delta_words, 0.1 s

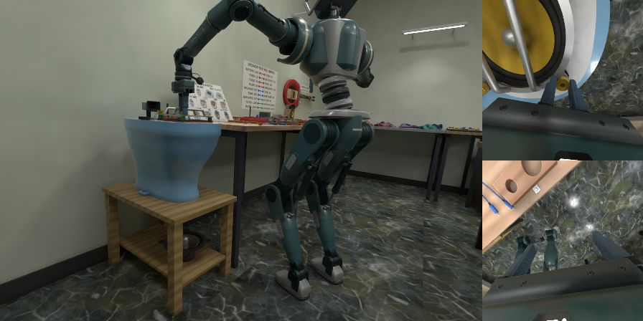R 485 -177 1612, 0 100 -1, 86 0 51, 110. L -238 -6 1018, 0 100 0, 59 0 -81, 23. Base. Camera 846, 1 18 98, 100 -5 0

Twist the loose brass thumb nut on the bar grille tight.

R tipaway 0 L up 1 tipaway 0 open 13 B500500500
